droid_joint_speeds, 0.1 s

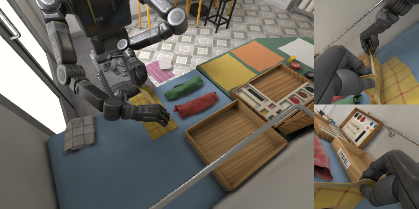R joints 55 13 -37 53 97 -42 -65, 678 -19 89, 33 51 -80, 43 67 61, 0, tips 15 42 122, 21 54 125, 4 53 124, -13 51 121, -27 53 109. L joints 81 12 -120 121 -9 -105 115, 436 -18 89, 64 -6 -76, -76 7 -64, 0, tips 16 -42 126, 22 -54 127, 4 -49 125, -12 -47 121, -28 -49 109. Torso joints 265. Base. Camera 948 -206 663, -50 28 -82, 52 85 -2

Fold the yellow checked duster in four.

[-0.04, 0.01, 0.14, -0.22, 0.19, -0.18, -0.37, 1.00, 0.000, 0.000, 0.000, 0.000, 0.000, 0.000, 0.000, 0.000, 0.000, 0.000, 0.000, 0.000, 0.000, 0.000, 0.000, -0.39, -0.12, 0.24, -0.32, -0.24, 0.05, -0.26, 0.99, 0.000, 0.000, 0.000, 0.000, 0.000, 0.000, 0.000, 0.000, 0.000, 0.000, 0.000, 0.000, 0.000, 0.000, 0.000, -0.007, 0.000, 0.000, 0.00]
